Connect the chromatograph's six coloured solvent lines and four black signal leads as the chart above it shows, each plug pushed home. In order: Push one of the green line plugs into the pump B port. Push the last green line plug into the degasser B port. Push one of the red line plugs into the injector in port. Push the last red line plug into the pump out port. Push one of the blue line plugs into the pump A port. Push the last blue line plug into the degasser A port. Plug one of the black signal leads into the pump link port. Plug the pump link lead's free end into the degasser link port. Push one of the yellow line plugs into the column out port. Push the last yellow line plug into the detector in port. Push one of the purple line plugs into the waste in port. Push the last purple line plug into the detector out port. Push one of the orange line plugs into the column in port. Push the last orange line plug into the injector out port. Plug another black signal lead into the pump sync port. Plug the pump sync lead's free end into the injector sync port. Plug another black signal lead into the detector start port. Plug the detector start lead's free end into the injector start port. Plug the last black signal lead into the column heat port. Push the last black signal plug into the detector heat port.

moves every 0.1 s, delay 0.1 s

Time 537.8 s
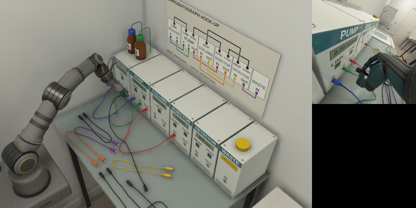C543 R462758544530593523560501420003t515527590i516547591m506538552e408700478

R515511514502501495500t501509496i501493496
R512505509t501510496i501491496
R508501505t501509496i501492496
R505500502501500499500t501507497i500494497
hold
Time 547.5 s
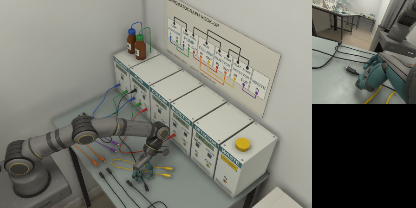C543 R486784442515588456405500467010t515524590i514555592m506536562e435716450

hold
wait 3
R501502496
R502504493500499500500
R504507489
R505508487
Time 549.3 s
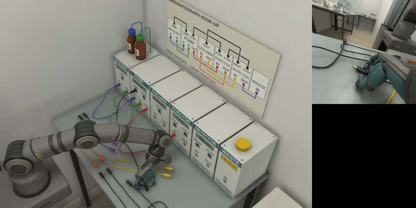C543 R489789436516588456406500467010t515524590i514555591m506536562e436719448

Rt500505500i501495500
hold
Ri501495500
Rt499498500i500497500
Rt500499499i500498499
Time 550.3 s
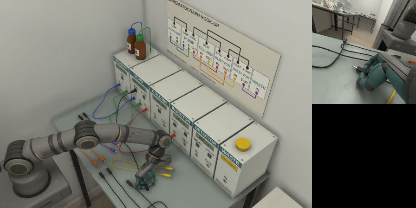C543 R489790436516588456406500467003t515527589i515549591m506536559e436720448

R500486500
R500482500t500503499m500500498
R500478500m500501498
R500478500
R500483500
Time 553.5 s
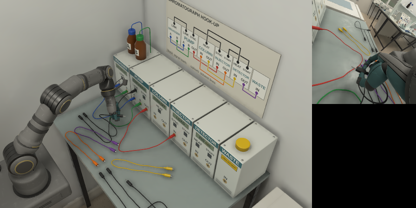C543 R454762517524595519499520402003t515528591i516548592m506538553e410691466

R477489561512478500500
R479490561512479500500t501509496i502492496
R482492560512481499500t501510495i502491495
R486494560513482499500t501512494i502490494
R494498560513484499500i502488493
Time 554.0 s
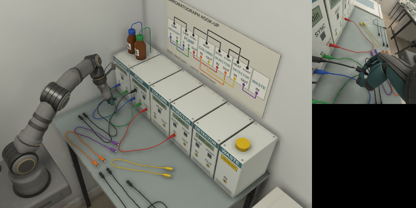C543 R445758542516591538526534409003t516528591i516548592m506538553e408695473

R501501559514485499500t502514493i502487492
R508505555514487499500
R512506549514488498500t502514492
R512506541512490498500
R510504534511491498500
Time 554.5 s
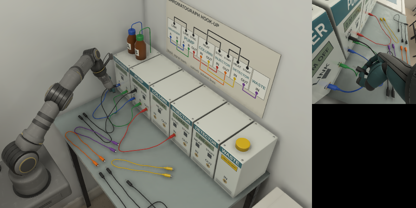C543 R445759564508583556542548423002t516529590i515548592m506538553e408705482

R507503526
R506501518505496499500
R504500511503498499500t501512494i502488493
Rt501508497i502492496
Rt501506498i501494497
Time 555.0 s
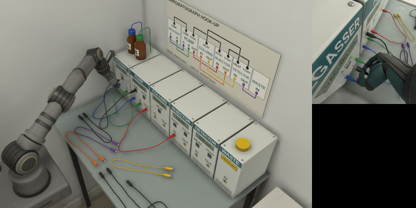C543 R447760573505578563548553430002t516529590i516548592m506538553e407711486

Ri500493496
hold
Rt501507497
hold
hold
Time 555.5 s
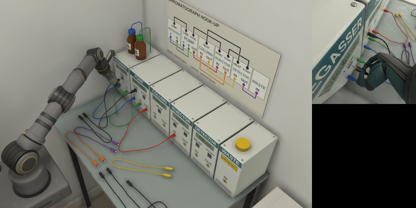C543 R447760573505577563548553431003t516528591i516548592m506538553e407711486

hold
R501499499500501500500
R502499500
R503499501
R504499501
R504499501
R504499501
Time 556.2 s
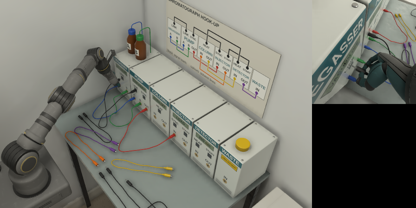C543 R448760574506577563548553430003t516528591i516548592m506538553e407712487

hold
R503500501
R502499500
hold
hold
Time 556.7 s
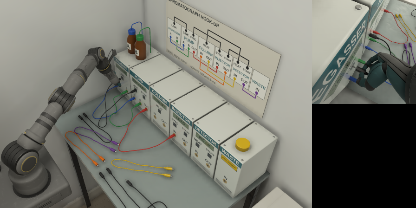C543 R448760574506577563548553430003t515528591i516548592m506538553e406714488

R501499500503501496500t501508496
R501499499505502493500t501510495i501491494
R501499499506503491500
R501500499505502493500t502510495
R501500500i502491495
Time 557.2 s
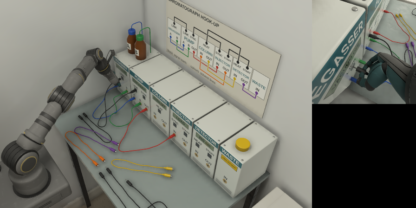C543 R449759574512574566550553431003t515528591i515548592m506538553e407708485

R502500500501501498500
R504499501
R505499502t502512494i502489494
R505499503t502514493i502487492
R506499504t503515492i503485491
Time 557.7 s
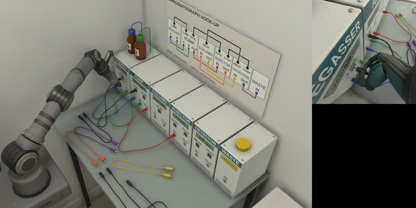C543 R449759575515573567550553432002t515529590i516548592m506538553e407709485

R506500504t503517490i503484489
R506499504t503519489i503482488
R507500504t503519488i504482487
R507500505
R508499505t504519489
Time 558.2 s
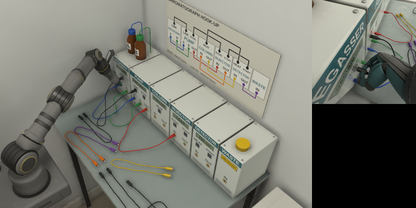C543 R450760576515573567550553432002t514529590i515548591m506538553e406712487

R509499505
hold
hold
R504499501
R502499499t503518489i504481487
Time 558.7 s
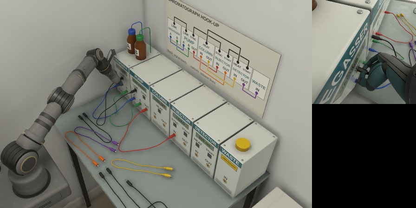C543 R451760577515573567550553432001t514530589i515549591m506538553e406714488

R500499497
R499499496
hold
hold
hold
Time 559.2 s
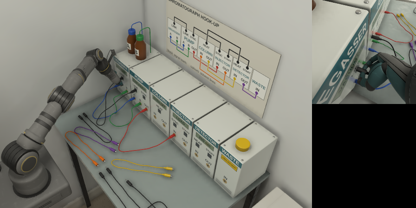C543 R451760576515572567550553432001t514530590i516548592m506538553e406711487

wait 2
R500499498500499501500t502510495i502489495
R500499498499498502500t499500500i500499500
R501499498498498503500t500499500i500501500
R501499499498497503500t499499499i498501499
R500498498498497503500t500499499i499502499
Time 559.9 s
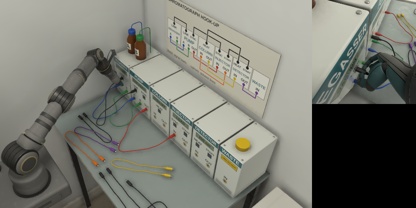C543 R451759576512574566550553432005t514527591i516550592m506538553e406712487

R499497497t500498499i499502499
R498494494498498502500t500494501i499507499m500499504
R497492491499499502500t500494501i499506500m500500505
R497493492499499502500t500497500i499504500m500500505
Rm500500505
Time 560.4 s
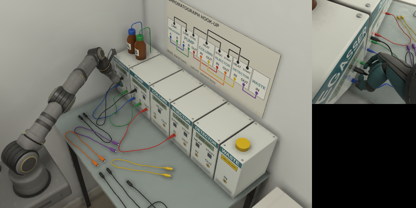C543 R450758574508575565551553432013t514521591i514557591m506538557e407710485

Rt500501500m500499504
Rm500499504
hold
hold
R497498495t500501500i500499500
R493497489499499499500t501505498i501495498m500500499
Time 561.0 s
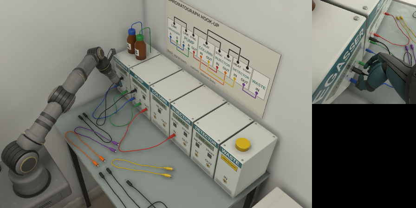C543 R449757573508576565551553432012t514522591i514556591m506537562e408710485

R488494477495497498500t500502499i500498499m499500500e499470481
R486493465491495496500t501506498i501495498m500500498e496462475
R491492449486495493500t500498501i500502501m500500501
R498493437483496490500t500498501
R509494429481500489500
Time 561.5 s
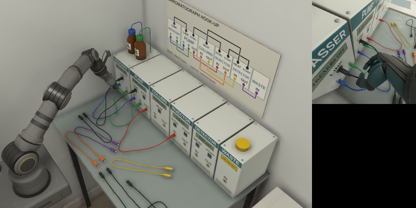C543 R446755560510582557558542430008t514525590i515554591m505537562e407696475

R518495426481504489500
R526497426483508490500
R532498428486511492500
R536499430489514494500
R538499431492516495500
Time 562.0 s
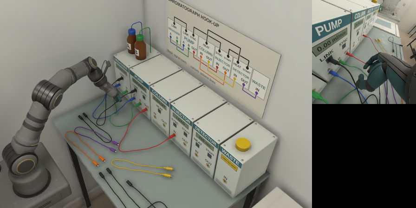C543 R456754532525589537554519418010t514524590i515555591m505537562e404686464

R540500433494517495500
R542501434496518496500
R543502435497519496500
R543503435498520497500
R543505435498521497500
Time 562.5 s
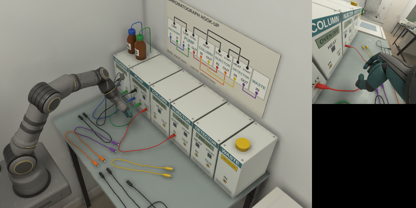C543 R473755507538589525534512407010t514524590i515555591m505537562e405683457

R543507435499521498500
R543510436499521498500
R543513437499521498500
R542519438499520498500
R540525440499519498500
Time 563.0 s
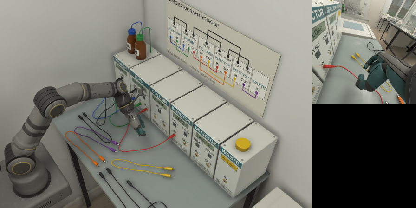C543 R490759483545588512508510401010t514524590i515555591m505537562e412686453

R537536445498518499500
R532545451496516500500
R526549461495513501500
R520547469494510501500
R514539478494507500500
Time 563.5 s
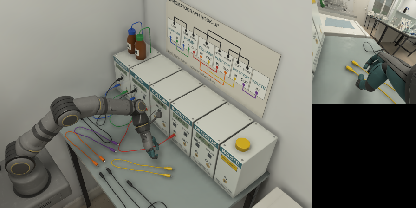C543 R502775464546589499487505401010t514524590i515555591m505537562e423697453

R510532485495504499500
R506523491496502499500
R504516495
R501509497
hold
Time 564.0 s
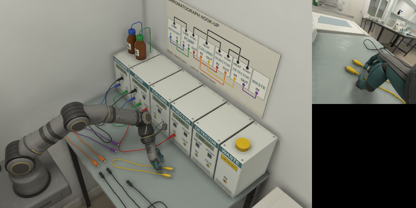C543 R505784460547588492483500401010t514524590i515555591m505537562e428704455

R500502499
hold
hold
hold
R504501499
R508503498500501500500
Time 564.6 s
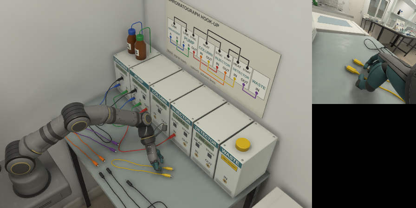C543 R505785460547588492484500401010t514524590i515555591m505537562e428705455

R512506498
R515508497
R515510497500501500500
R513510497500501500500
R510509498500501500500
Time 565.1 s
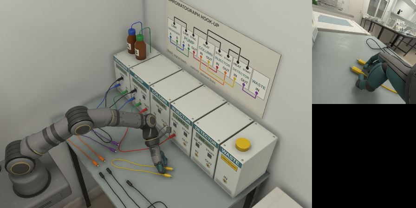C543 R510788459546588492482500402010t514524590i515555591m505537562e431710456

R507507499500501500500
hold
hold
hold
hold
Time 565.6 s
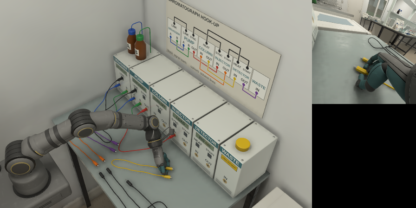C543 R512789459546588491481500402010t514524590i515555591m505537562e432713456

hold
hold
Rt500505500i500496500
hold
Ri500496500
Ri500495500
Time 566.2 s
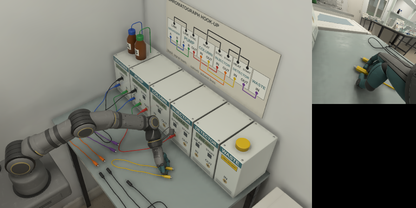C543 R512789459546588491481500402005t515527590i515552591m505537562e432713456

Rt500496500
Rt500498500i500499500
Rt500501498i500498498m500500498
Rt501506497i501497497m500500497
R501498500i501496497
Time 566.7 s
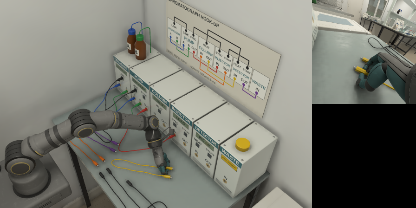C543 R512790459546588491481500402004t515527590i515550591m505537561e432713456

R501495500i501496499m500500497
R500490500t500502500i500498500m500500497
R500484500
R500480499m500500497
R500477499
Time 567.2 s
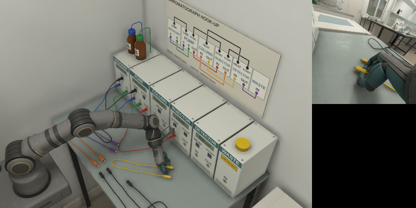C543 R512787459546588491481500402003t515528590i515549591m506537557e431711456

R500480499
R500486500
hold
hold
hold
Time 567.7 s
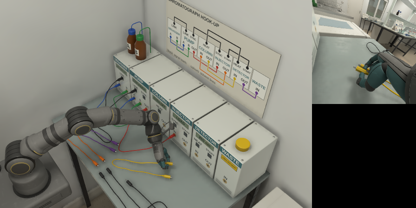C543 R512781459546588491481500402003t515528590i515549591m506537555e430709455

hold
R498496502500498501500t500504499i500496499
R494492504499496501500t500506498i501495498
R487487510499490503500i501494497m500501498
R481484517499485504500t501506498
R473483528499480505500t501506498i501493497
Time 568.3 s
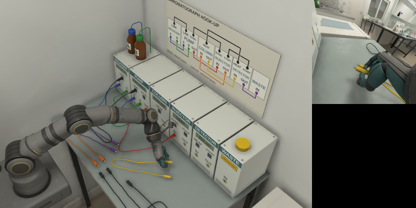C543 R510778461545589493487499401003t515528590i515549591m506537554e428704454

R468484537499476506500t501508497i501492496
R464487544500474506500t501509496i502491495m500500499
R464490548500474506500t501511495i502490494
R467493551501474505500t502512494i503489493
R473496554502475504500t502513494i503488493
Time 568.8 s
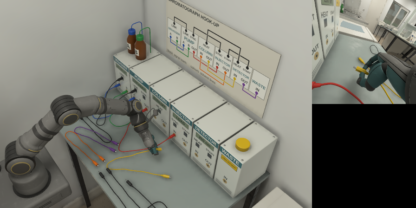C543 R497773476539592506518498402002t515529590i515549591m506538553e419692455

R487501556503477501500
R502505554504479499500
R515509548504480497500t501508496i502491495
R522509539503482496500t501507497i502492497
R523507530502484495500t501508496i502491496
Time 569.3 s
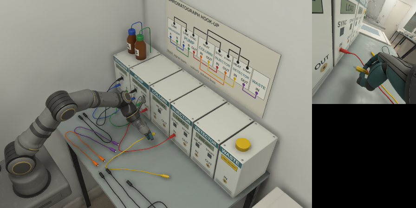C543 R494774496535592520546502411002t515529590i515549591m506538553e419694459

R521505522501487495500t502510495i502490494
R516502514501490496500t502511495i502488493
R511501509t502513494i502487492
R507500505t501509496i501491495
R504500502t501505498i501495497
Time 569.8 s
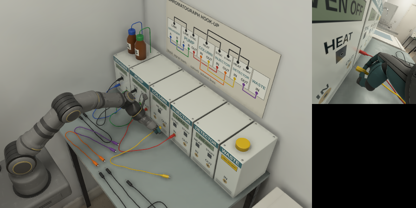C543 R501776504536590526559500419002t515529590i515548591m506538553e421698460

hold
hold
Ri501494497
hold
hold
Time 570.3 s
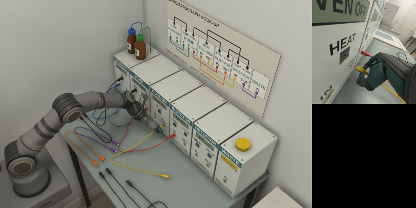C543 R501776505536589527559500420003t515529590i515549591m506538553e421698460

R500500500499499500500
R501500501499498501500
R502500502
R503499502
R504499502
R504499502
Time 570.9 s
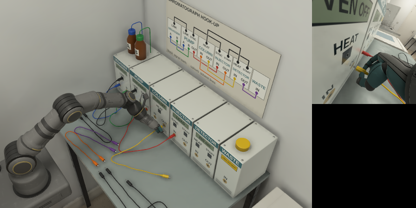C543 R502776505535590527561500421003t515529590i515549591m506538553e421699461

R503500502
R503500502
hold
hold
Rt500506497i501493497
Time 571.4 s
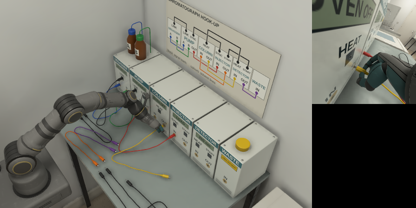C543 R503776506535590527561500421003t515529590i515549591m506538553e422700461

Rt501508497i502492496
Rt501509496i502491495
Rt502510495i502490494
Rt502511494i502488493
Rt502515492i502485491
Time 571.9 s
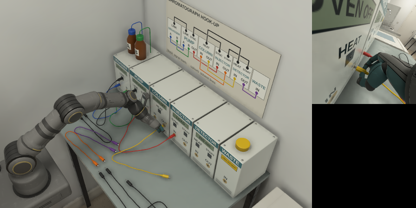C543 R503776506535590527561500421002t515529590i515549591m506538553e422700461

R500500500502500497500t503518490i504483489
R500500501504500495500t503518489i504483488
R500499501505500494500t503519489i504482488
R500500502504501495500t503517490i504484489
Rt503518489i504482488
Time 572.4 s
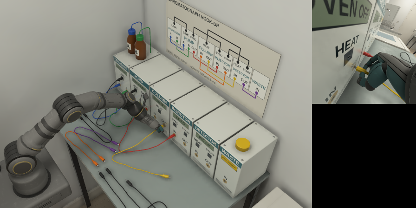C543 R503776506539587530560500420001t515530590i515549591m506538553e421698461

R501499502501500498500
R503499503
R504499504
R505499505
R505499506
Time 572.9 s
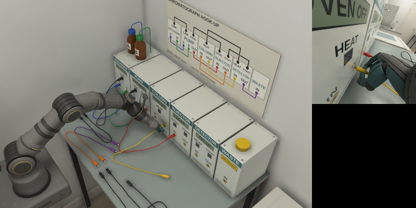C543 R504776507541586531560500420001t514530590i515549591m506538553e421699461

R505499507
R506500507
R507500508
R507500508
hold
